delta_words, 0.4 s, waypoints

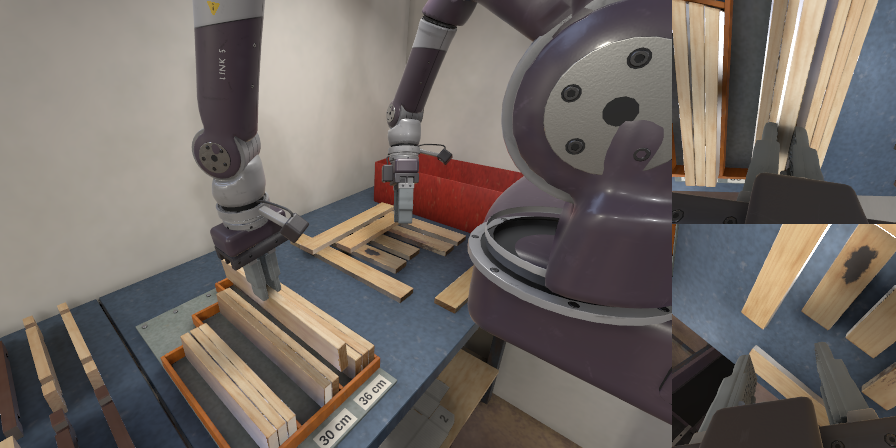R 142 323 680, -2 92 -40, 3 40 92, 54. L -113 319 432, 9 99 9, 70 -13 70, 13. Base. Camera 456, -1 44 90, 100 2 0

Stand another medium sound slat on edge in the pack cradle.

R left 11 down 21 away 86 tipaway 12 ccw 23 tipleft 2 L left 33 down 24 near 13 tipnear 5 tipleft 5 close 13 B500500500
